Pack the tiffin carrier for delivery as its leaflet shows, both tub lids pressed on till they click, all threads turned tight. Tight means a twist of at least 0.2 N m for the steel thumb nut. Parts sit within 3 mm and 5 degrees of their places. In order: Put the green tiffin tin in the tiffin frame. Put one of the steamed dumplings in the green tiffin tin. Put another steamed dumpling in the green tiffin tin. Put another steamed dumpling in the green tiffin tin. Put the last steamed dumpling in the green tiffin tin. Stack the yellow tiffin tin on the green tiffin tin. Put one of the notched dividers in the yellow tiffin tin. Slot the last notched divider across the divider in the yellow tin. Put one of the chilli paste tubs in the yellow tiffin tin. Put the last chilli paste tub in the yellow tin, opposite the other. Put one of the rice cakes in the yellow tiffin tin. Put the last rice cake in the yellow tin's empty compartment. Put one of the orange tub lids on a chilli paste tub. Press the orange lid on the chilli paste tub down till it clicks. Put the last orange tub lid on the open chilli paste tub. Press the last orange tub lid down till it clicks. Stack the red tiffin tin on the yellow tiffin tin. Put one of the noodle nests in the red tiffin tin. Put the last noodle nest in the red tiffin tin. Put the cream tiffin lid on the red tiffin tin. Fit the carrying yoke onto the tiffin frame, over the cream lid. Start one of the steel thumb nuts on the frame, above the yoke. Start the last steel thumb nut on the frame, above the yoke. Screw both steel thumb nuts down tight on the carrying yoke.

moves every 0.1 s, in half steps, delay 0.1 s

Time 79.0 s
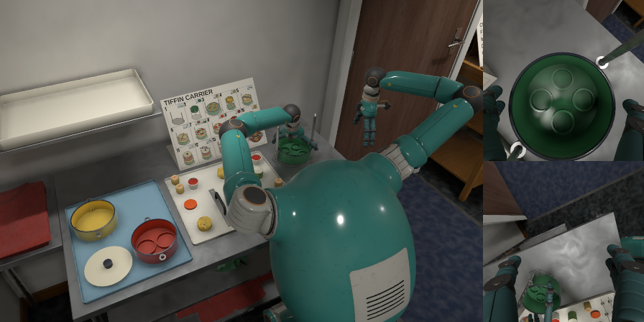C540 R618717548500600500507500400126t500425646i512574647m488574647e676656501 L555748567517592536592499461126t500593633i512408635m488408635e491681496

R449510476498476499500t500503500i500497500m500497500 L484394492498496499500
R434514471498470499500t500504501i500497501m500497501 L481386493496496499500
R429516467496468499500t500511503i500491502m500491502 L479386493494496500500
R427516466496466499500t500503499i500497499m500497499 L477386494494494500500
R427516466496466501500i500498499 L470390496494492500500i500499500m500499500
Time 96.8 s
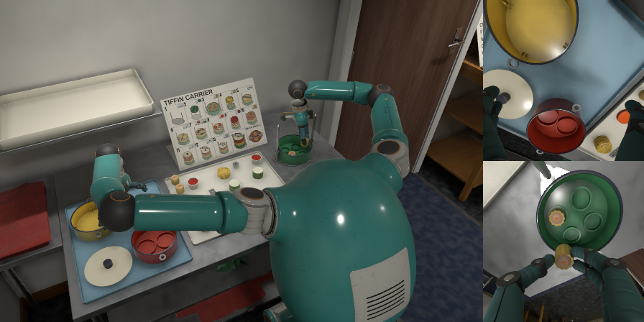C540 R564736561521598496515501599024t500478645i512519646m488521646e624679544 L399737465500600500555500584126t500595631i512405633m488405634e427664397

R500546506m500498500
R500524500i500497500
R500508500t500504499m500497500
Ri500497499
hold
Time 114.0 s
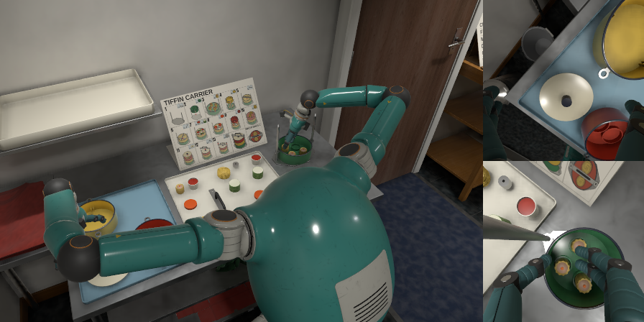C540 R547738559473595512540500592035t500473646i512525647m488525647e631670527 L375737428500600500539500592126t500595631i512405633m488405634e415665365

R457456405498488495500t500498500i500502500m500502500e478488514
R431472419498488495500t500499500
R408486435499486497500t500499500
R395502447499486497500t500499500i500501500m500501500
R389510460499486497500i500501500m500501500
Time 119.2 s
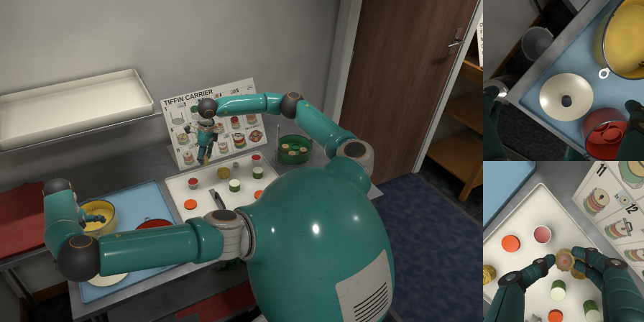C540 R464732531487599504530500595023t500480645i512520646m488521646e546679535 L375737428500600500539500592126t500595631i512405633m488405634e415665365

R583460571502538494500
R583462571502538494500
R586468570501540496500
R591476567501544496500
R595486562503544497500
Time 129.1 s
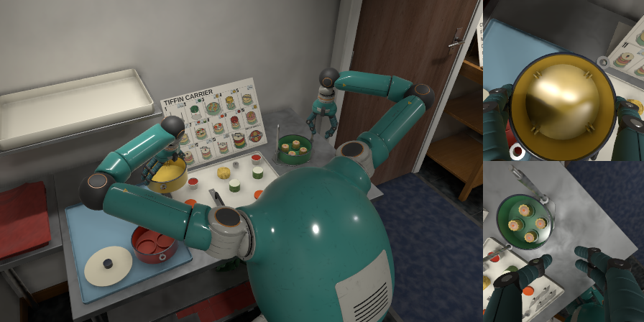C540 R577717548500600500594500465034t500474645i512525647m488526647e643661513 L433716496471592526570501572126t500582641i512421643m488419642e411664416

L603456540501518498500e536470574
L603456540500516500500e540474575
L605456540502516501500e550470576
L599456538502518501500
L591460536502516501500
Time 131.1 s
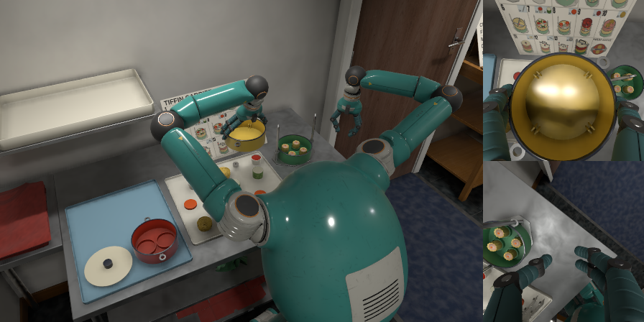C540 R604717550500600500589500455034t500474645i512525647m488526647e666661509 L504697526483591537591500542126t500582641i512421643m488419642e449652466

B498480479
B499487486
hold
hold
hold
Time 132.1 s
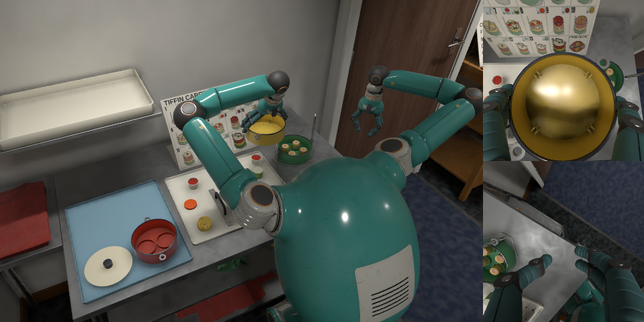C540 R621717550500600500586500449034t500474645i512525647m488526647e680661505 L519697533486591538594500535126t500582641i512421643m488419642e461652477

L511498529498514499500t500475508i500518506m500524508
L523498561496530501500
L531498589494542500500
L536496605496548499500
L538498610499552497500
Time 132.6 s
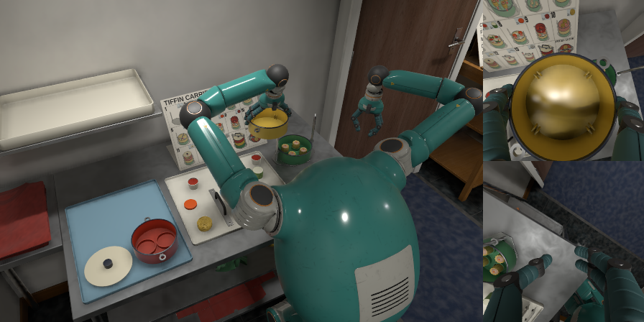C540 R621717550500600500586500449034t500474645i512525647m488526647e680661505 L524697545493593537599501516126t500583641i512421643m488419642e466655482

L539502613501554498500
L539512609503554497500
L538524600505552498500
L533536588507546498500
L529544576507540498500
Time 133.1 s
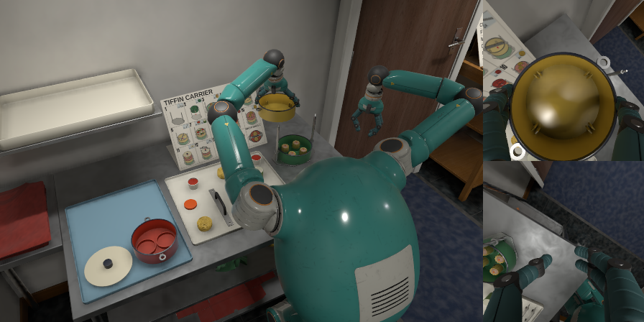C540 R621717550500600500586500449034t500474645i512525647m488526647e680661505 L534699571511593534596499471126t500583641i512421643m488419642e487663494

L522546558507532498500
L517542542506522500500
L511528525506512500500
L504510512
hold
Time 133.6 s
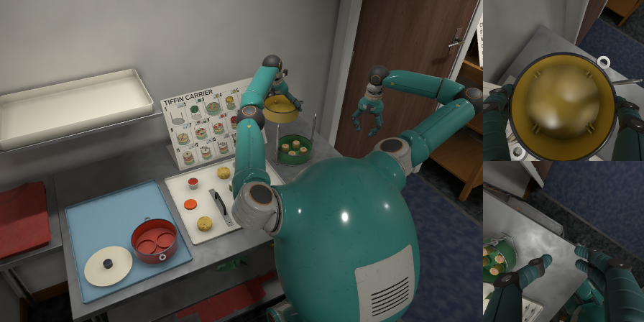C540 R621717550500600500586500449034t500474645i512525647m488526647e680661505 L541712588523592533582500443126t500583641i512421643m488419642e506671498

hold
hold
hold
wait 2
L518498483497488501500
L535500466497476501500
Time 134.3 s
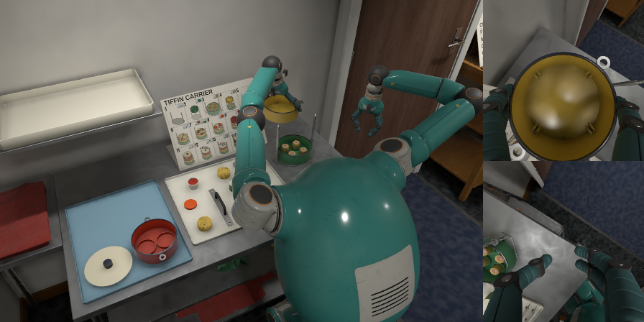C540 R621717550500600500586500449034t500474645i512525647m488526647e680661505 L541712588523591534583500444126t500582641i512421643m488419642e506671498

L539502454497474501500
L539502448498476499500
L537504447498484499500
L531504447
L523506451498498499500
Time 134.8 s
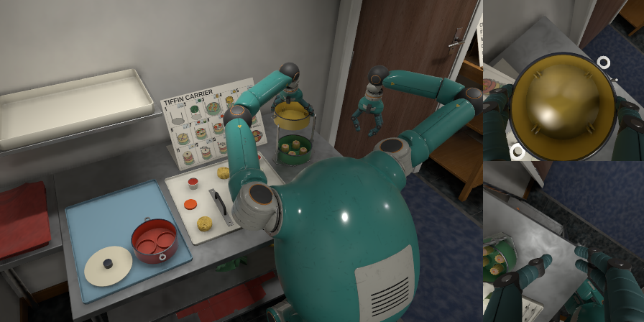C540 R621717550500600500586500449034t500474645i512525647m488526647e680661505 L552713575515592537592500461126t500583641i512421643m488419642e496669497

L519508458
L514506473
L506502489
hold
hold
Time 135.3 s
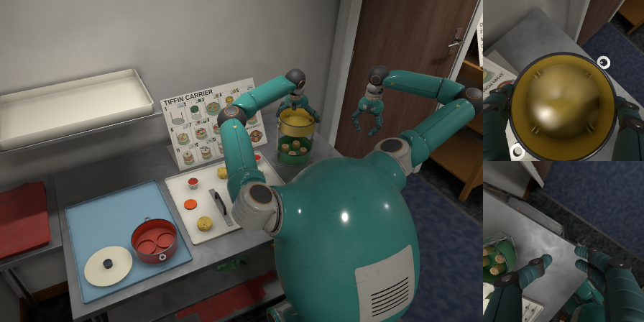C540 R621717550500600500586500449034t500474645i512525647m488526647e680661505 L555714567515592537592500462126t500583641i512421643m488419642e491669496

hold
hold
L502500501
L502502501
L500504500
L500506500
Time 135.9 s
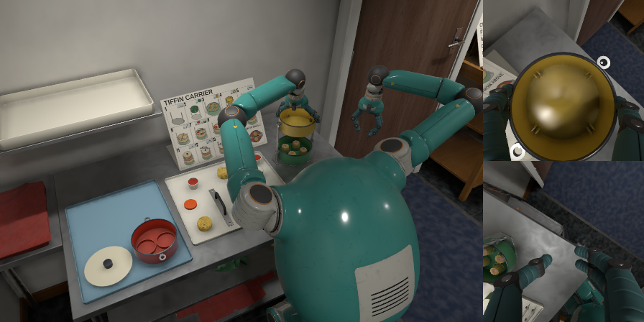C540 R621717550500600500586500449034t500474645i512525647m488526647e680661505 L555714568515592536592500462126t500583641i512421643m488419642e491669496

L500506500502500501500
L500506500
L500506500
L500508500
hold
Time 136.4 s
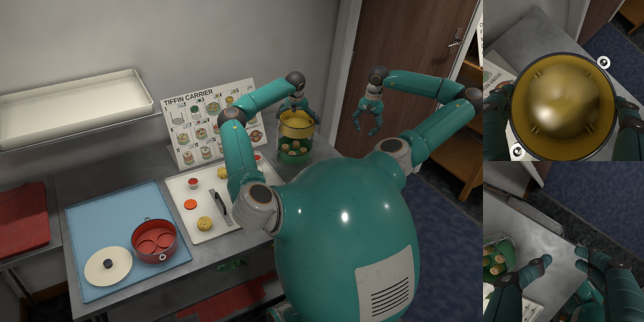C540 R621717550500600500586500449034t500474645i512525647m488526647e680661505 L556716568515592537592500462126t500583641i512421643m488419642e491670496

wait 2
L500500500
L500502500
L497504501499502497500
L497504501
L500506500500500500500
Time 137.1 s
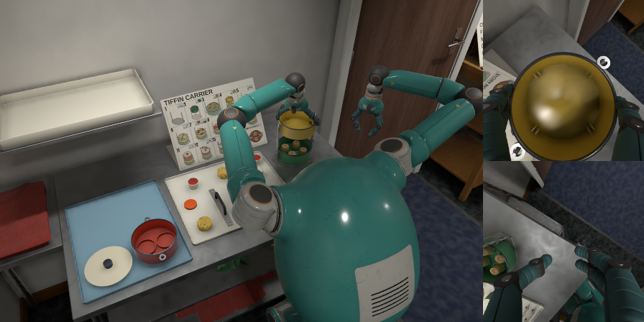C540 R621717550500600500586500449034t500474645i512525647m488526647e680661505 L556718568516592537592500461126t500583641i512421643m488419642e490671496

L501508498
L500508500
hold
hold
L501522498
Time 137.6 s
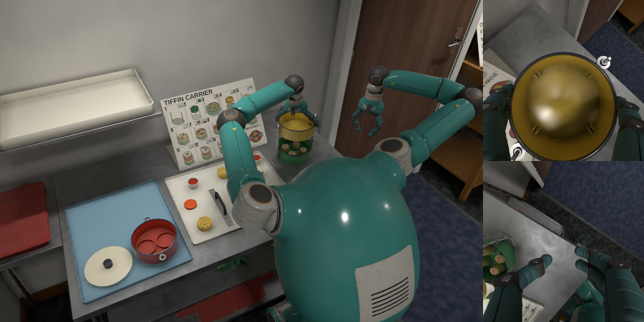C540 R621717550500600500586500449034t500474645i512525647m488526647e680661505 L555720568516592537592500461126t500583641i512421643m488419642e490672496

L501546498
L500556500
L500556500
L501550498
L500540500
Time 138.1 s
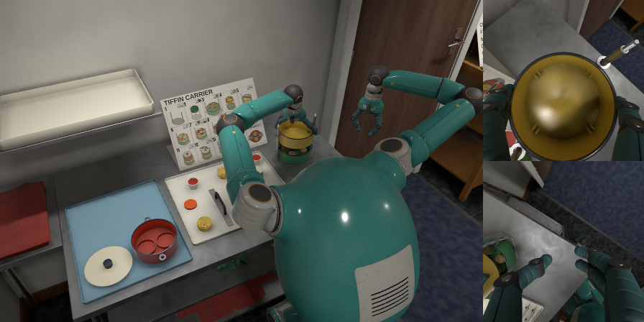C540 R621717550500600500586500449034t500474645i512525647m488526647e680661505 L555731568516592537592500461126t500583641i512421643m488419642e489678497

L500528500
L500520500
hold
hold
hold
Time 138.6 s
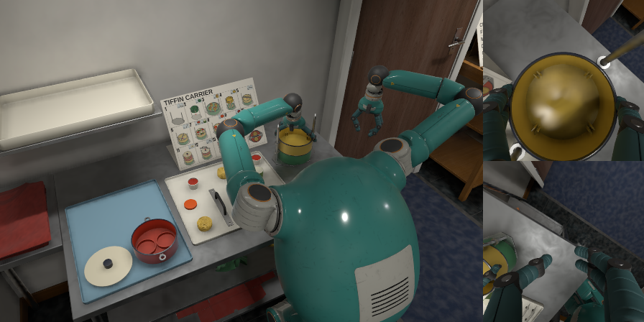C540 R621717550500600500586500449034t500474645i512525647m488526647e680661505 L555738568516592537592500461126t500583641i512421643m488419642e489682497

L500502500t500481507i500513504m500517506
Lt500494503i500504502m500506503
Lt500501500i500499500m500499500
L500500500t500502499i500498499m500498499
Lt500502498i500497498m500498498
Lt500503497i500496497m500497497
Lt500510492i500489493m500490493
Lt500508495i500492495
Lt500504497i500494496m500495497
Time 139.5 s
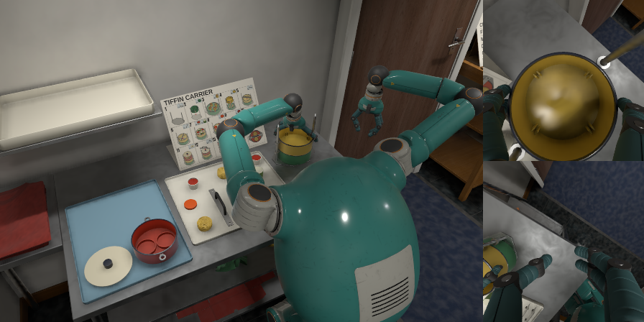C540 R621717550500600500586500449034t500474645i512525647m488526647e680661505 L555738568516592537592500461126t500589636i512415639m488413638e489682497

hold
hold
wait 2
R477506486499482502500m500499500 L490468492498498499500t500500501
R452514469499462502500 L478434484498494499500
R431520455501448504500t500504499i500497499m500496499 L463414472497490497500
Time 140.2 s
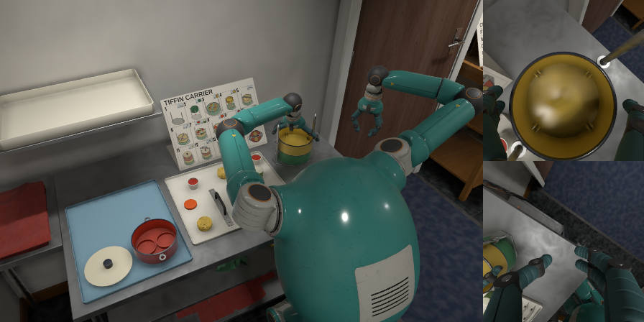C540 R619718549500600500589500454034t500474645i512525647m488526647e680661506 L555736567516592536592499461126t500593633i512409635m488408635e488681497

R420524449500440506500t500502500i500498500m500497500 L450410462493488496500
R415524445502436505500t500503499m500497499 L433418449491484495500
R413526445502434505500t500501500i500498500m500499500 L419436440491480495500t500500499i500499499m500499499
R413526445502434507500t500502500m500498500 L408462435489476494500
R413526445502434507500i500498500e438516563 L403484431489476496500
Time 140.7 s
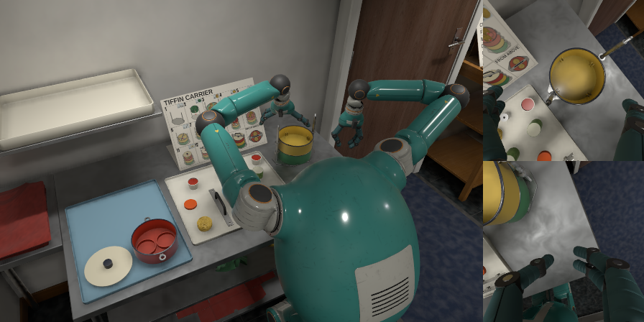C540 R597724536496600501599504510028t500477645i512523646m488522646e672664518 L539714556515593534597494475126t500593634i512409635m488408635e472669489

R413524445502434507500 L401504430489476496500
R413524445504432506500t500501500i500498500m500499500 L399518429487474495500
R415526445504434506500t500502500m500498500 L403528431487474495500e424506427
R413526447504434508500i500498500 L403534431489476496500t500501500i500499500m500499500e428506420
R413524445506434508500 L406536430489476496500
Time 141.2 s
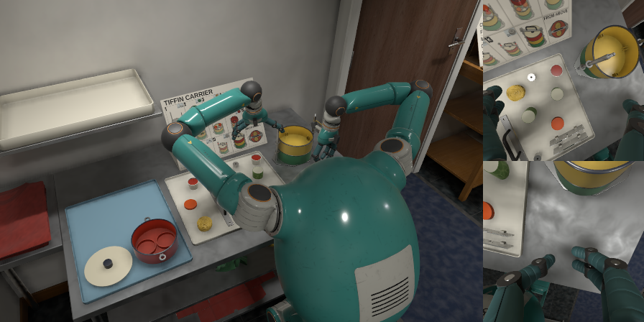C540 R572732522492600500573506568024t500479645i512520646m488520646e650671537 L511715537512595528599488499126t500593633i512408634m488408634e448669472

R415524445506436506500t500502500i500498500m500498500e388526538 L408534430489476496500
R415526445508436507500e385522526 L408532430491476497500
R414526447508436509500i500498500m500498500e385526513 L408526430491474497500
R415526445508434507500t500501500i500499500e387528508 L406520428490474499500
R417528446508436507500t500503499i500498499m500498499e391528498 L407516426488474498500t500501499i500499499
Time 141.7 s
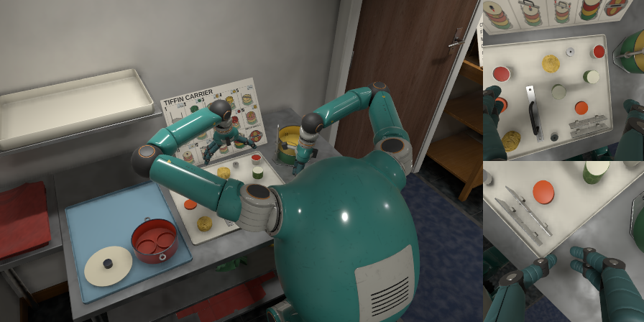C540 R547739507486599500518503598019t500481645i512518646m488518646e618678547 L485724518510597522596485524126t500594633i512407634m488406634e432671446

R418526449510438508500t500500501i500500501m500499500e398522490 L408506424490472499500
R427524454508444507500t500503499i500498499m500497499e410518484 L408504424490472499500
R443520463506456506500i500498500 L408504424490472499500
R462514476505470504500t500501500i500499500m500501500 L407504426490472499500
R480506489503486503500t500502500i500498500m500499500 L407504426490472499500
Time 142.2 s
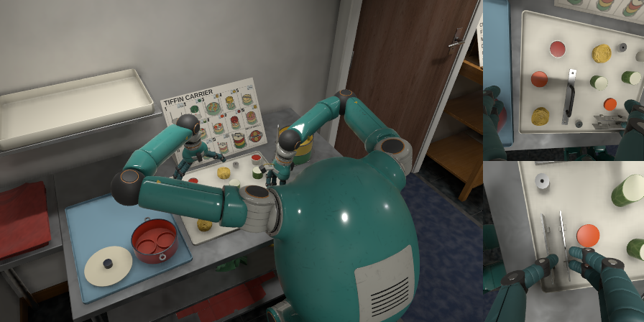C540 R526746494482598499464495593014t500484644i512516646m488515646e592684545 L458726497507599515586487550126t500595632i512406634m488406634e427668418

L410508425492470499500m500499499
Rt500499500i500499500m500500501 L407512426491470501500
Rt500498501i500501501m500501501 L408516428491472501500
R500500500 L407518426491470501500i500499500
L405518425493470502500t500501499i500498499
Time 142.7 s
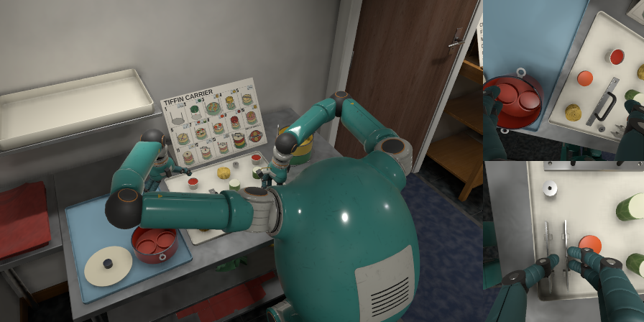C540 R524747493481598499459493591013t500484645i512515646m488515646e589685544 L432729476504600508568491572126t500595632i512406634m488406633e432663396

L405520427493470502500
L408520430493470502500
L411520432493472502500m500499500
L416516435495474502500
L435512450497480503500e501504492
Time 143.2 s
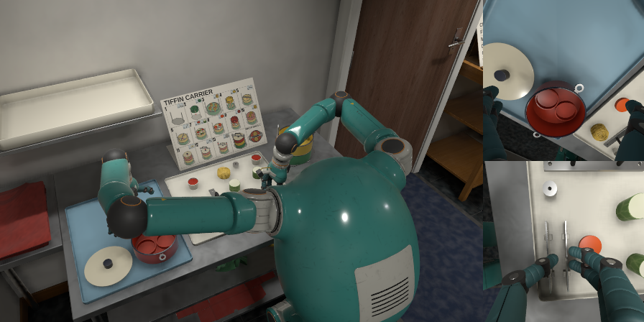C540 R524747493481598499459493591015t500483645i512516647m488515647e589685544 L406735456502600502545497589126t500596631i512405633m488405633e436659388

L455508465497486503500
L477504486
L493502496
R500500500
hold
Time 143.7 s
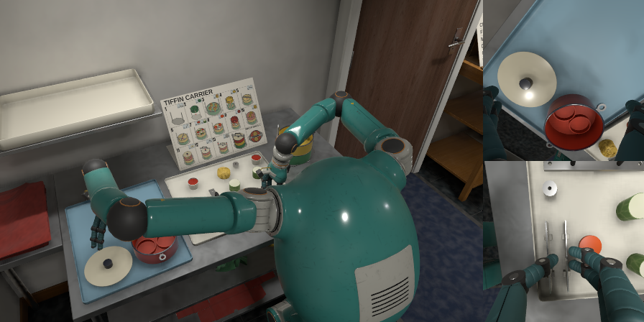C540 R524747493481598499459493591015t500483645i512516647m488515647e589685544 L395737448500600500535500594126t500596631i512405633m488405633e436660387

R500502500i500499500 L502500501
R499510504t500503499i500497499m500497499
R497520509t500503500i500497500m500497500
R497526509t500502499i500498499m500498499
R498526506500502500500t500504499i500496499m500497499
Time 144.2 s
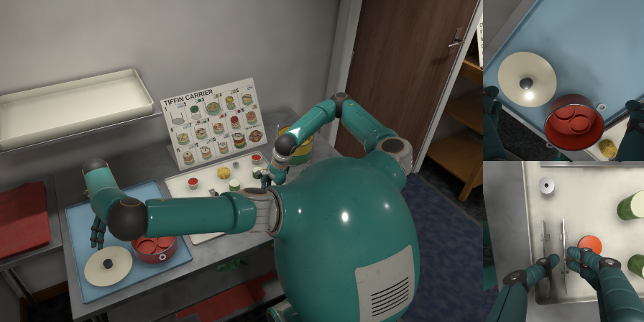C540 R523750494481598499459493591010t500486645i512513647m488513646e590686544 L395737448500600500535500594126t500596631i512405633m488405633e436660387

R499524504t500501500i500499500m500499500
R499522502t500503499i500497499m500498499
R500512500t500506498i500495498m500495499
Rt500499500i500500501m500501500
R500500500t500501500i500499500m500499500
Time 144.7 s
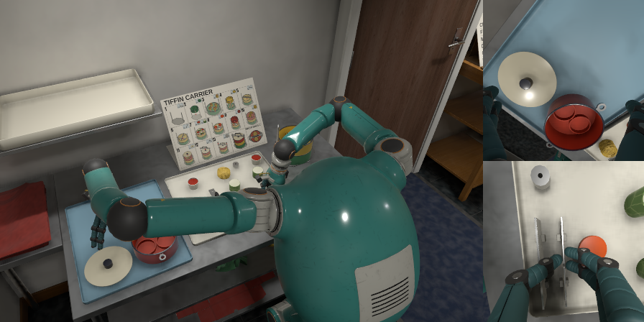C540 R523755495481598499460493591001t500491643i512509645m488509645e590690544 L395737448500600500535500594126t500596631i512405633m488405633e436660387

Rt500496502i500503501m500499501
Rt500496502
Rm500498501
Rm500497501
Rm500496500
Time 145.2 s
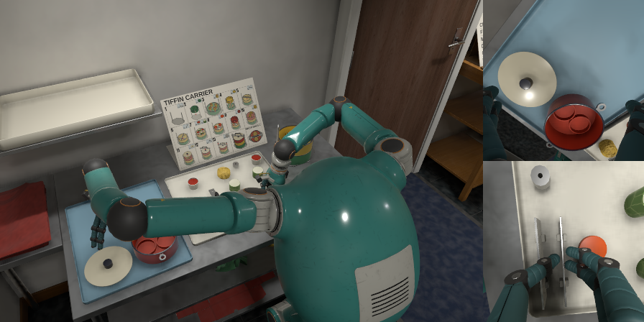C540 R523755495481598499460493591007t500486646i512512646m488509646e590690544 L395737448500600500535500594126t500596631i512405633m488405633e436660387

Rt500501500m500500499
Rt500505498i500497499m500498498
Rt500509497i500494498m500496498
Rt500510496i500493498m500494498
Rt500507497m500494498
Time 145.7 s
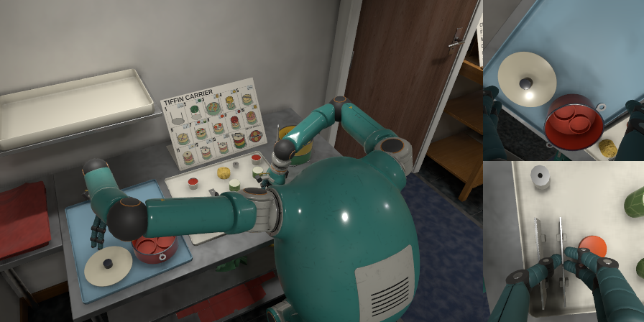C540 R523755495481598499460493591000t500490644i512509645m488507646e590690544 L395737448500600500535500594126t500596631i512405633m488405633e436660387

Ri500496499m500492497
hold
hold
R501480503
R505462510
R515456530
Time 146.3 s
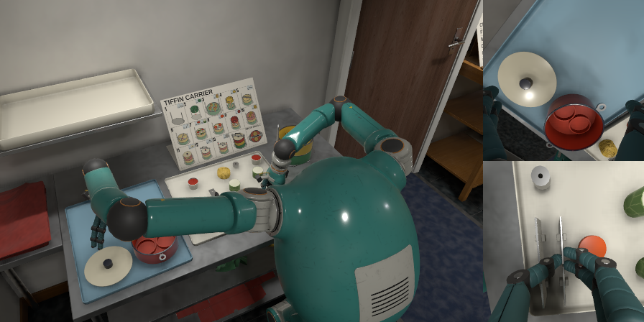C540 R523753495481598499460493591000t500490644i512507645m488506646e590689544 L395737448500600500535500594126t500596631i512405633m488405633e436660387

R526458553
R535452576
R543446589
R550442593
R557444594
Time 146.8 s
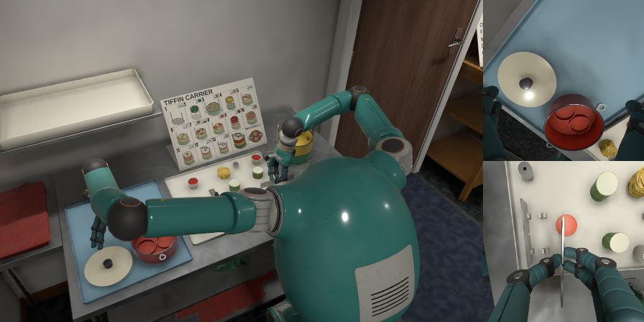C540 R531740511481598499460493591000t500490644i512507645m488505645e608680547 L395737448500600500535500594126t500596631i512405633m488405633e436660387

R560450590500498500500
R562454591e590470484
R560458595
R557464600503500499500
R541478607
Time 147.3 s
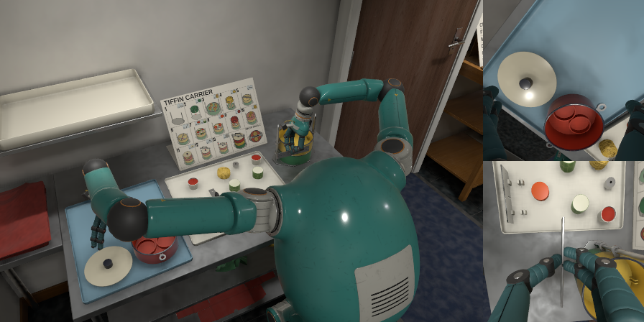C540 R549726536481598498459493591000t500490644i512507645m488505645e634672544 L395737448500600500535500594126t500596631i512405633m488405633e436660387

R525490612
R507502604
R494512585
R490518554e481506506
R494520523
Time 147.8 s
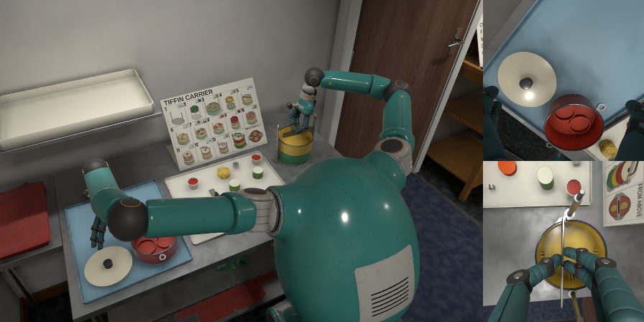C540 R556723562481598498459494591000t500490644i512507645m488505645e637674543 L395737448500600500535500594126t500596631i512405633m488405633e436660387

R496514507
Rt500506498i500496498
hold
hold
hold
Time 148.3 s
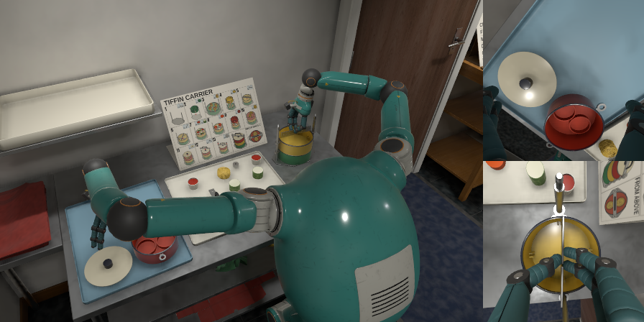C540 R555727567482598499459493591000t500490644i512507645m488505645e636675544 L395737448500600500535500594126t500596631i512405633m488405633e436660387

hold
hold
R500500500500494500500
R498500499500488500500
R498502499500490500500
hold
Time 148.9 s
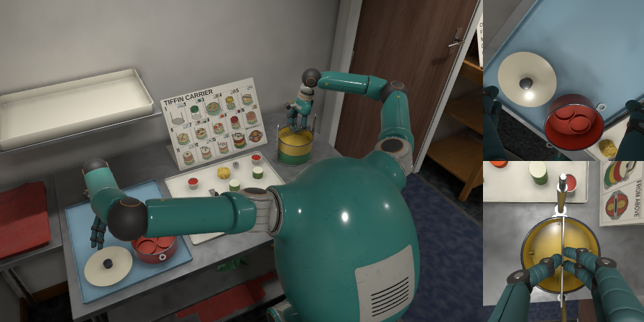C540 R554727567482598498455493589000t500490645i512507645m488505645e635675544 L395737448500600500535500594126t500596631i512405633m488405633e436660387

hold
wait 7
R501500498500498500500
hold
R500502500
R500512500
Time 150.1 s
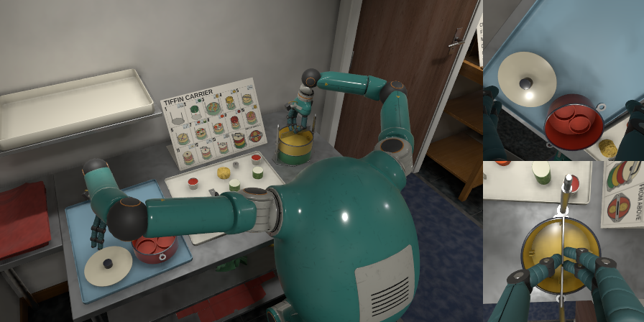C540 R554727567482598498452493588000t500490645i512507645m488505645e635675544 L395737448500600500535500594126t500596631i512405633m488405633e436660387

R500522500
R500516500
hold
hold
hold
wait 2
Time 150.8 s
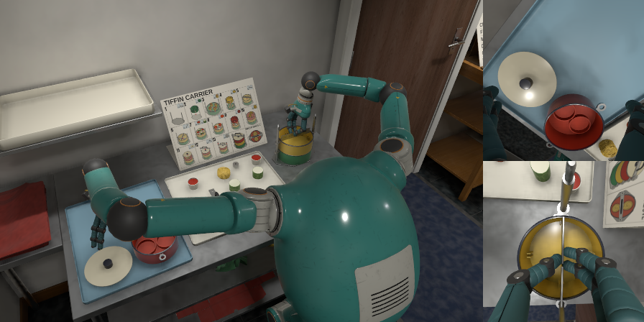C540 R554730567482598498452493588000t500490645i512507645m488505645e635677544 L395737448500600500535500594126t500596631i512405633m488405633e436660387

hold
Ri500495498m500493497
R499504502
R499512502
R500520500
R501522498
R500522500
R500522500
